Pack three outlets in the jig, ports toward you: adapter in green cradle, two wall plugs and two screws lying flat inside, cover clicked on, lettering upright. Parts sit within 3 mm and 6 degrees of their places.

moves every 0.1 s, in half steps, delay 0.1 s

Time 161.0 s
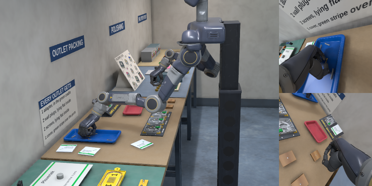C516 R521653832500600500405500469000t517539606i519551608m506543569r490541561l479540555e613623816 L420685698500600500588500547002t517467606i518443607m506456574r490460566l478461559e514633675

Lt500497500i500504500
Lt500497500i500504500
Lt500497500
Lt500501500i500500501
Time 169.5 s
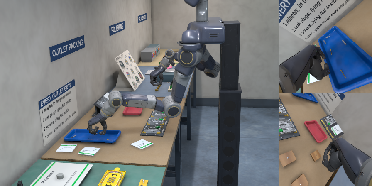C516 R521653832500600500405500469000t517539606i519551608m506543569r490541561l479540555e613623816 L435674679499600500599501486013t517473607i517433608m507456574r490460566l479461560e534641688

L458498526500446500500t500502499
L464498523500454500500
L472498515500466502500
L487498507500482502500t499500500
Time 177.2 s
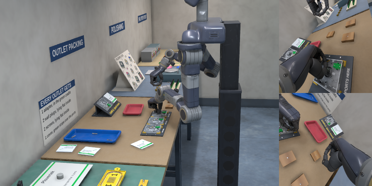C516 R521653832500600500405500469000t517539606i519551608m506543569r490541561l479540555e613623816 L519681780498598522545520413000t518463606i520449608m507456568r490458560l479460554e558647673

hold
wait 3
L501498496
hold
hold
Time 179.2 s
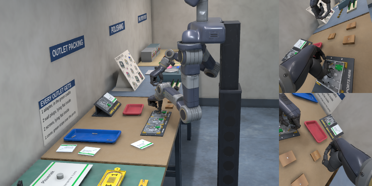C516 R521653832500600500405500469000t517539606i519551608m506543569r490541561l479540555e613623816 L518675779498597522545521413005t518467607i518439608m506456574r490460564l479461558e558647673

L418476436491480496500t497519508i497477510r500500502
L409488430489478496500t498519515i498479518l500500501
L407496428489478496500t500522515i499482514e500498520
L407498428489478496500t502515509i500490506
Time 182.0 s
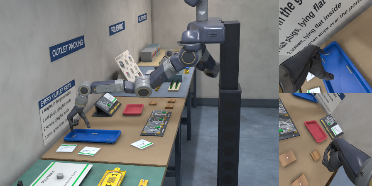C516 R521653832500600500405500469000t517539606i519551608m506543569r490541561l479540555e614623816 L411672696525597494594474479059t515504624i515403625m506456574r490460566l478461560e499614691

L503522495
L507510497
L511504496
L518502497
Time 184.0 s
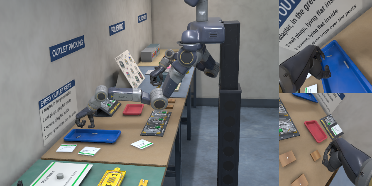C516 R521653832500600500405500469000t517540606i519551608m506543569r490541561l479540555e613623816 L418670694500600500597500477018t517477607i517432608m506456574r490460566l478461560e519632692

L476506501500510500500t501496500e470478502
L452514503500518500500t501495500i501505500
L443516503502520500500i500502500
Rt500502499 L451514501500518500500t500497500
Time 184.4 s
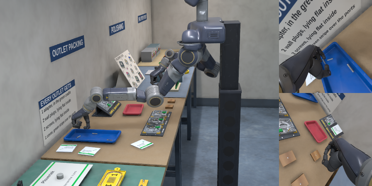C516 R521653832500600500405500469000t518539606i520551608m506543569r490541561l479540555e614623816 L411673695500600500595500468010t518472607i518437608m506456574r490460566l478461560e513628692

L473506499500512502500t500497500
Lt499500499i500502499r500500499l501500499
Lt500499500i500501500l501500500
hold
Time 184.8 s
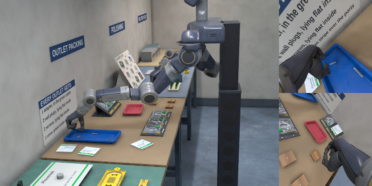C516 R521653832500600500405500469000t517539606i520551608m506543569r490541561l479540555e614623815 L406674695500600500592500461007t517470606i518438608m506456574r490460566l479461559e506623689

L502502500t500499500i500499500
L503520504500502500500
L507538507
L507544505500502500500
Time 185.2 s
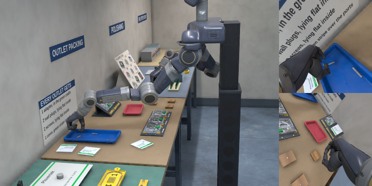C516 R521653832500600500405500469000t517539606i520551608m506543569r490541561l479540555e614623816 L407679696500600500592500460007t517468606i518437608m506456574r490460566l479461560e506623689

L504538501
L502526500
L502516500
L502508498
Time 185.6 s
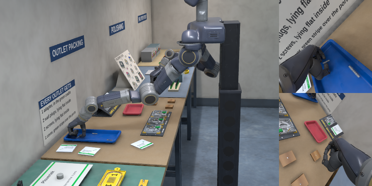C516 R521653832500600500405500469000t517539606i520551608m506543569r490541561l479540555e614623816 L407685697500600500592500460007t517469606i518437608m506456574r490460566l479461560e506624688

hold
hold
Ri499498499 Lt500496500i500504500
hold
Ri500498499 Lt500496500i500504500
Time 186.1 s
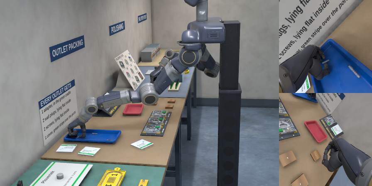C516 R521653832500600500405500469000t517539606i520551608m506543569r490541561l479540555e614623816 L407685697500600500592500460006t517468606i518438607m506456574r490460566l479461560e506624688

Li500504501
Li500504501
Lt500499500i500504500
Lt500498500i501505500
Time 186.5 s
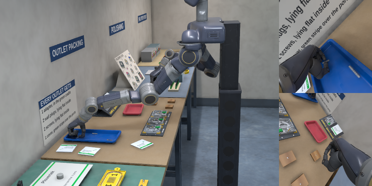C516 R521653832500600500405500469000t517539606i519551608m506543569r490541561l479540555e614623816 L407685697500600500592500460000t517464606i518443608m506456574r490460566l479461560e506624688

Lt500497500i501505500
Lt500497500
Lt500500499i500501499
Lt500498497i500503497m500500497r500499498l500500498
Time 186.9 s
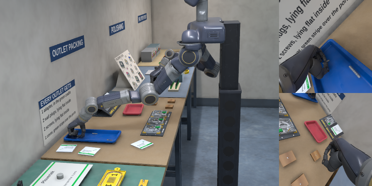C516 R521653832500600500405500469000t517539606i519551608m506543569r490541561l479540555e614623816 L407685697500600500592500460000t517462607i519446608m506456574r490460566l479461560e506623688

Lr500500497l500500497
Lt501496498i501504498m500500497
Li501504499m500500497r500500497l501500497
Lm500500497r500500497
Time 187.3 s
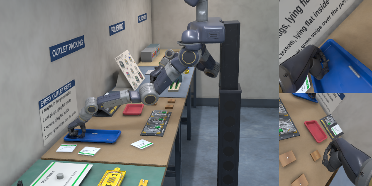C516 R521653832500600500405500469000t517539606i519551608m506543569r490541561l479540555e614623816 L407685697500600500592500460000t518463605i519447607m506456571r491460563l479461557e506624688

Lt500497499m500500497l500499498
Lm500500497r499499497l500499498
L502500500
L502492500m500500497l500499498
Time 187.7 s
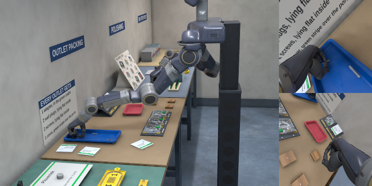C516 R521653832500600500405500469000t517539606i519551608m506543569r490541561l479540555e614623816 L407685697500600500592500460000t518462606i520447608m506456567r490460560l479460554e506624688

L502482500
L502468498m500499499r500499499l500499499
L502462498
L502474500
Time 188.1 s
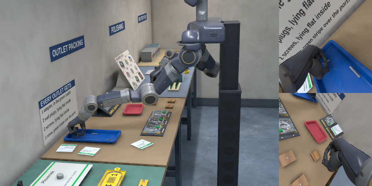C516 R521653832500600500405500469000t517539606i519551608m506543569r490541561l479540555e614623816 L407682697500600500592500460000t518463606i519447608m506456564r490459558l478459552e507624688

hold
L502498498
hold
L504494497
L513476502500504500500
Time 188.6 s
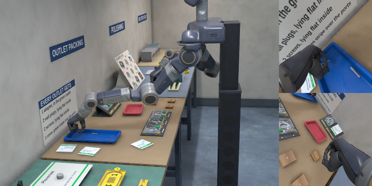C516 R521653832500600500405500469000t517539606i519551608m506543569r490541561l479540555e614623816 L407679697500600500592500460000t518463606i519447608m506455565r490459558l478459552e507624689

L530460508502510498500
L563472520501522496500
L594490531501532496500
L608500534503538493500e563544510
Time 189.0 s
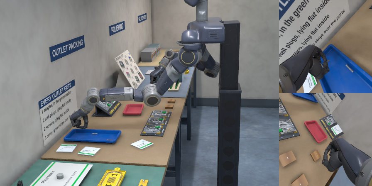C516 R521653832500600500405500469000t517539606i519551608m506543569r490541561l479540555e614623816 L417673700502600500586499449000t518463606i519447608m506455565r490459558l478459552e515630691

L611500536503538493500
L611500536502538491500
L611502536500538492500
L609502536500540492500t501497500i501504497r500499499
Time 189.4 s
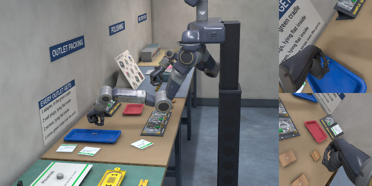C516 R521653832500600500405500469000t517539606i519551608m506543569r490541561l479540555e614623816 L438673707505600500571497430000t518463606i519447608m506455565r490459558l478459552e526637691

Ri500499499 L611500536500540492500
L611500536500538492500
L611502536500538492500
L611502536498538492500
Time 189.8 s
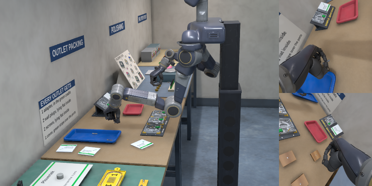C516 R521653832500600500405500469000t517539606i519551607m506543569r490541561l479540555e613623816 L465673716510599497545493411000t518462607i520447608m506455565r490458557l478459552e542644686

L611502538498538492500
L609500538498538492500
L609500536498538492500
L611502536497536493500
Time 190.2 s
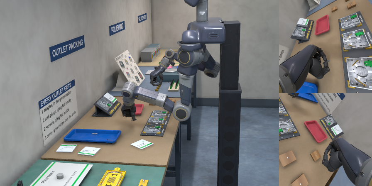C516 R521653832500600500405500469000t517539606i519551607m506543569r490541561l479540555e613623816 L486673723513599493521490403000t518462607i520447608m506455565r490458557l478459552e550646681

L611502536497536494500
L609500536497536494500
L602504533497534494500
L572524523497524496500
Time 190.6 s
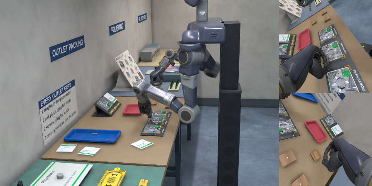C516 R521653832500600500405500469000t517539606i519551607m506543569r490541561l479540555e613623816 L510673731514598486492487401000t518462607i520447608m506455565r490458557l478459552e557647675

L537542511499512496500
L513540502
L504526497
L500512498
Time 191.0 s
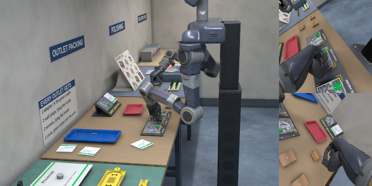C516 R521653832500600500405500469000t517539606i519551607m506543569r490541561l479540555e613623816 L520680735515597483480486403000t518462607i520447608m506455565r490458557l478459552e559647671

hold
Ri500498499 L500498498500500502500
L502498498
hold
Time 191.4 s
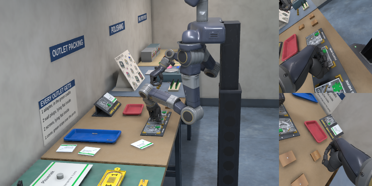C516 R521653832500600500405500469000t517539606i519551607m506543569r490541561l479540555e613623816 L520681735514598483481486403000t518462607i520447608m506455565r490458557l478459552e560647670

Lt500498499i500503498
Lt500499499i500501499
Lt500501500i500499500
Lt500502500i500498500
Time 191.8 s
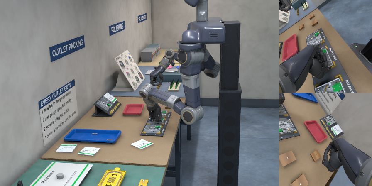C516 R521653832500600500405500469000t517539606i519551607m506543569r490541561l479540555e613623816 L520681735514598483480486403000t518463607i520447608m506455565r490458557l478459552e560647670

Lt500504500i500496500
Lt500504500i500494500m500501502r500501502l500501501
Lt500502500i499495500m500501505r500501504l501502503
Lm500500506l501502503
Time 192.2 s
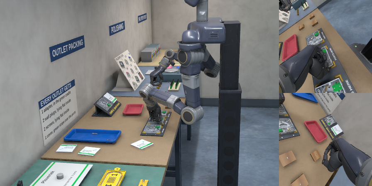C516 R521653832500600500405500469000t517539606i519551607m506543569r490541561l479540555e613623816 L520681735514598483480486403002t518466606i520443608m506455565r490458557l478459552e560647670

L502494498i499499500m500500506l500501505
L502470498i499500500m500500504r500500502l500500504
L495446495502500500500t500504500i499496500m500501503r500500502
L465446476506500501500t499512501i498488500r500500502l500500502
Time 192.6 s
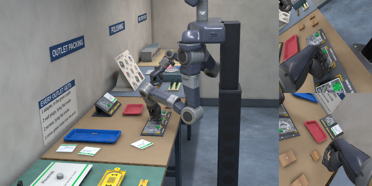C516 R521653832500600500405500469000t517539606i519551607m506543569r490541561l479540555e613623816 L520677735514598483480486403004t518467606i519440608m506456573r490459562l478461558e559647672

L434462454513498502500t498519504i497480503m500500501r500500502
L415480441517498503500t497519511i497477515r500500502
L408492436517498505500t498520515i498479516r500500502e470496534
L406496435517498505500t502515512l501500500e459492539
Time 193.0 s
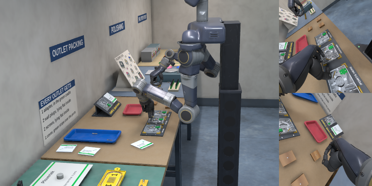C516 R521653832500600500405500469000t517539606i519551607m506543569r490541561l479540555e613623816 L505670725512599493482496402037t516487615i515415619m506456574r490459564l478461560e554647678

L406498437517496505500t500509506i500495503r500501501
L406498437515496505500t499504502
L406496437515496505500t499501501
L404496435517496505500t499501500
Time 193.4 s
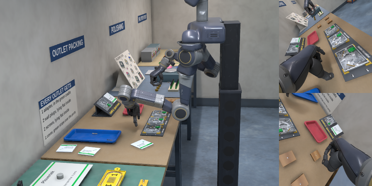C516 R521653832500600500405500469000t517539606i519551607m506543569r490541561l479540555e613623816 L483670712509599507485508402054t515500624i515406625m506456574r490460566l479461560e540643684

L406498435517496505500
L410498436516496507500
L415496441516496507500
L432496452511496506500
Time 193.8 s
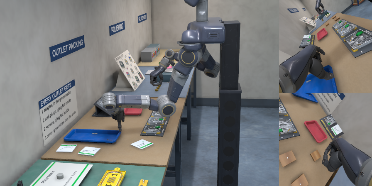C516 R521653832500600500405500469000t517539606i519551607m506543569r490541561l479540555e613623816 L465669700506598519487520403054t515501624i515406625m506456574r490460566l479461560e525638684

L453498466507496503500
L476500482504498501500
hold
L502498500
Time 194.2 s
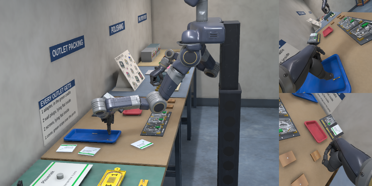C516 R521653832500600500405500469000t517539606i519551607m506543569r490541561l479540555e614623816 L453669693504596526489526404054t515501624i515406625m506456574r490460566l479461560e515633680

hold
L502504500
L500524500
L500544500
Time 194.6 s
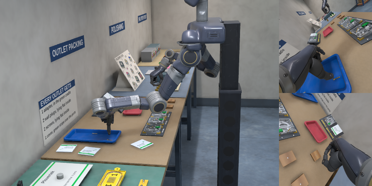C516 R521653832500600500405500469000t517539606i519551607m506543569r490541561l479540555e614623816 L453669693503597526489526404054t515501624i515406625m506456574r490460566l479461560e515633680

L502538500
L502520502
L503508507
L505502513
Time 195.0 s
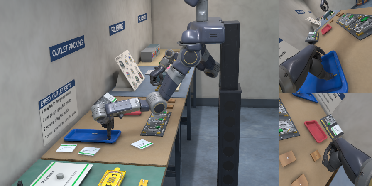C516 R521653832500600500405500469000t517539606i519551607m506543569r490541561l479540555e614623816 L453677694503597526489526404055t515501624i515406625m506456574r490460566l479461560e516633679

L503500518
L503498518498500500500t501498500i501504499
L503484514490500502500i500512488
L503468507480500504500i501513484
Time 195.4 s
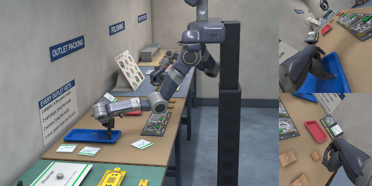C516 R521653832500600500405500469000t517539606i519551607m506543569r490541561l479540555e613623816 L453677697503597525489525404054t515501624i515407625m506456574r490460566l479461560e517634680

L503466504468500504500i501511485e506500523
L503476504464500505500i502510493
L501486504476500503500i501510498
Lt500493499i500500499
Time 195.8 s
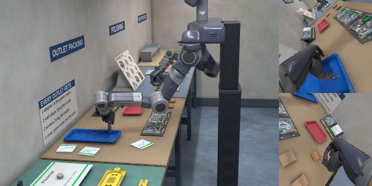C516 R521653832500600500405500469000t517539606i519551607m506543569r490541561l479540555e614623816 L454671698500600502488502401043t515500624i517427608m506456574r490460566l479461560e519635685

Lt500486494i500501499m500500497r500500498l500500498
Lt500492492i501503500m499500500r500500501l500499500
Lt501489484m500500501r500500501l500500501
Lt500492487l500500501
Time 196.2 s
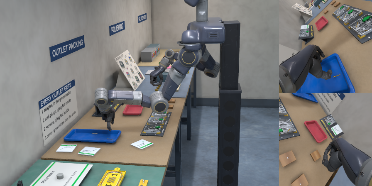C516 R521653832500600500405500469000t517539606i519551607m506543569r490541561l479540555e613623816 L453671698500600500488500401030t516488619i517429607m506456573r490460565l479461559e519634685

Lt501492491i500501500
Lt501493497
Lt501497500
Lt500498500
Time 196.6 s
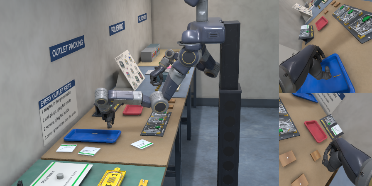C516 R521653832500600500405500469000t517539606i519551607m506543569r490541561l479540555e614623816 L453671698500600500488500401018t517477606i518432608m506456574r490460566l479461560e519634685

L500500492500498500500t500492500i500505500
L494508469500494500500t500496500
L488514449500492500500t500496500i500505500
L487514445500492500500
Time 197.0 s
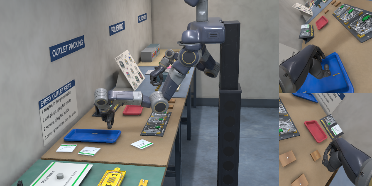C516 R521653832500600500405500469000t517539606i519551607m506543569r490541561l479540555e614623816 L453671695500600500490500400011t517472606i518435608m506456574r490460566l479461560e518634684

L489512453500492502500t500498500
L495508473t500498500i500501500
Lt501497500
Lt501500499i501503499m500500499r500500499l500500499
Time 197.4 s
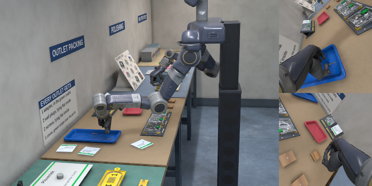C516 R521653832500600500405500469000t517539606i519551607m506543569r490541561l479540555e614623816 L450674686500600501495501400007t517469607i518438608m506456574r490460566l479461560e516634680

Lt501500500i500501500m499500500r499500500l501500500
L502504500i500499500m500500501
L506522499m500500501
L508540498500498498500
